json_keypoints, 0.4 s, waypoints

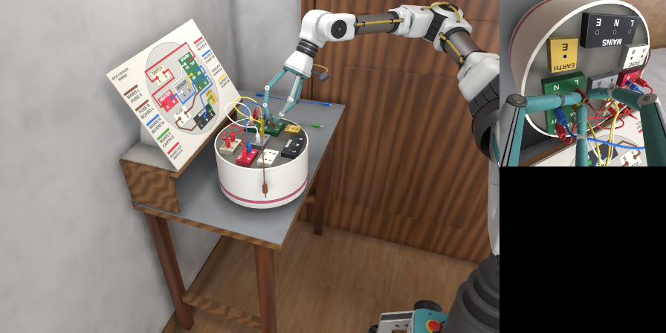R 639 -259 938, 33 50 -80, 45 66 60, 13, tips 0 -9 196, 15 7 198, -13 5 199. Base. Camera 339 714 1553, 29 -73 -61, -94 -32 -7
{"arm": {"points": [599.2, -318.3, 1034.3, 631.8, -269.6, 928.3, 646.6, -247.5, 948.2], "thumb": [0.0, -8.9, 196.4], "index": [14.5, 6.7, 198.1], "middle": [-12.9, 5.5, 198.9]}, "base": [0.0, 0.0, 0.000]}

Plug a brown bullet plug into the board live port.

{"arm": {"points": [625.1, -275.9, 1068.3, 631.0, -266.6, 947.7, 648.8, -239.9, 955.1], "thumb": [0.0, -10.5, 199.4], "index": [13.5, 7.7, 199.1], "middle": [-9.5, 5.9, 198.9]}, "base": [0.0, -0.1, 0.000]}
